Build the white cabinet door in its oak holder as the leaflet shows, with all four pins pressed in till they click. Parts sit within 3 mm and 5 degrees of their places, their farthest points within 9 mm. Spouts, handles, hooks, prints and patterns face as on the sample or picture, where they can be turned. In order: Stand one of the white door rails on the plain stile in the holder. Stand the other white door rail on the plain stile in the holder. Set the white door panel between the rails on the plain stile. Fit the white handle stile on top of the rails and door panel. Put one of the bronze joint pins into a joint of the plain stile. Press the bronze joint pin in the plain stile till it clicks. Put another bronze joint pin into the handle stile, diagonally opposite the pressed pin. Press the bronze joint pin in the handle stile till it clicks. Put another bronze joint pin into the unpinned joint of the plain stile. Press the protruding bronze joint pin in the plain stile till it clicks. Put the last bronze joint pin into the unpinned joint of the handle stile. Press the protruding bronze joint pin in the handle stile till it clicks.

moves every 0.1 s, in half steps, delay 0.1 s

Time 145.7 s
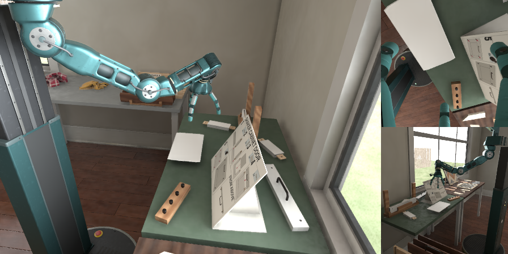C527 R512607505501600501549500413148t500416653i573542653m427542653e461567466

hold
B500500502
B499500509
B498500518
B498500527
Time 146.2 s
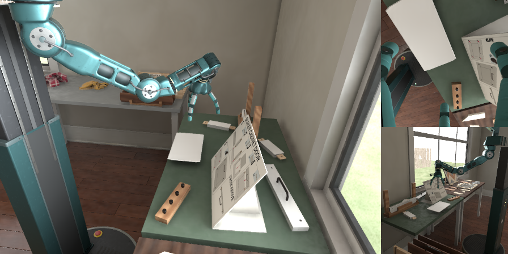C527 R511607507501600501550500414148t500416653i573542653m427542653e460567467

R498500503 B498500536
B497500544
R499500502 B496500551
B495500557
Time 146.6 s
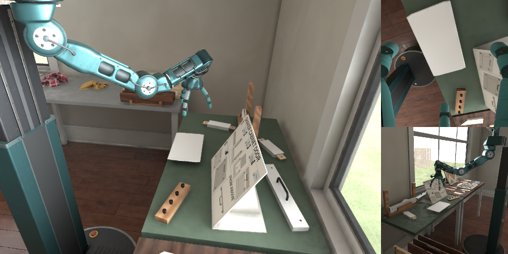C527 R501607523501600501560500420148t500416653i573542653m427542653e457567476

B494500563
B494500569
R499500502 B494500574
R499500502 B494500578
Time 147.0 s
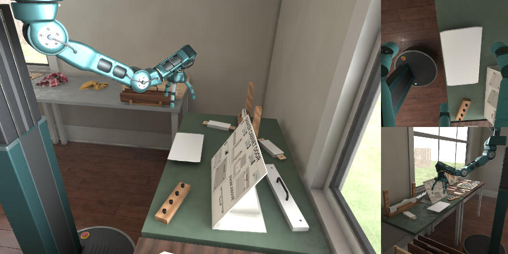C527 R481607547501600501574500433148t500416653i573542653m427542653e447567491

B494500580
B493499582
B493499583
B493499582
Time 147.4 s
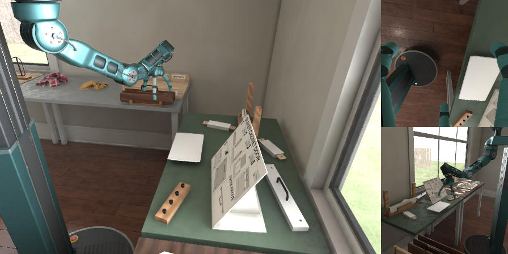C527 R446607573501600501590500456148t500416653i573542653m427542653e427567511

B494499581
B493499580
B494499577
B494500572
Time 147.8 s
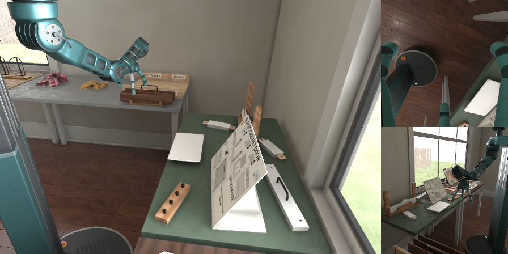C527 R415607586500600501597500476148t500416653i573542653m427542653e412567520

B495500567
B495500562
B495500556
B496500548
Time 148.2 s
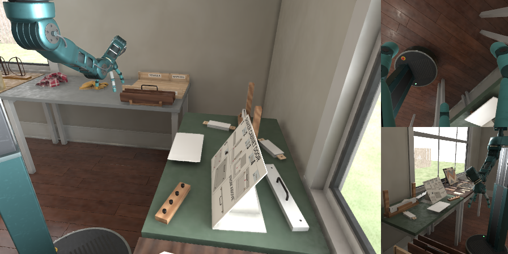C527 R384607591500600501600500496148t500416653i573542653m427542653e393567526

B497500540
R503500500 B497500532
B498500524
R503500500 B499500515
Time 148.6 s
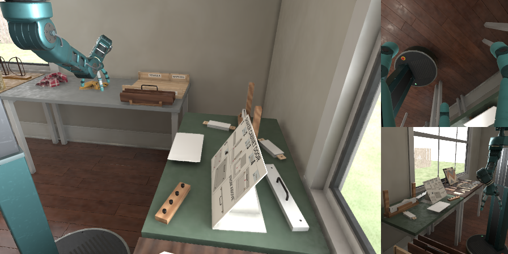C527 R365607592500600501600500508148t500416653i573542653m427542653e380567529

R503500500 B500500506
R504500501 B504500500
B511500496
B520500492
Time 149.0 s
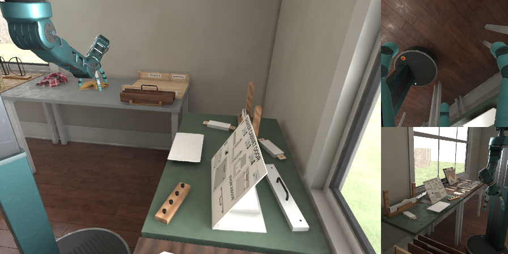C527 R365607592500600502600500509148t500416653i573542653m427542653e379567529

B529500488
B538499485
B545499483
B551499482
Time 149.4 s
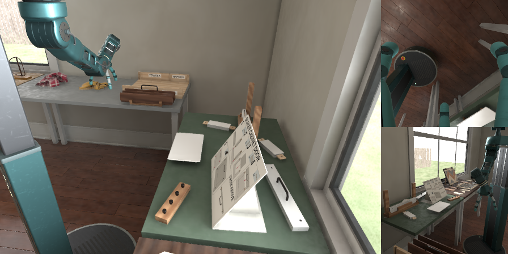C527 R380607602500600502600500505148t500416653i573542653m427542653e390567537

B557499481
B562499478
B566498477
R504500501 B568498475
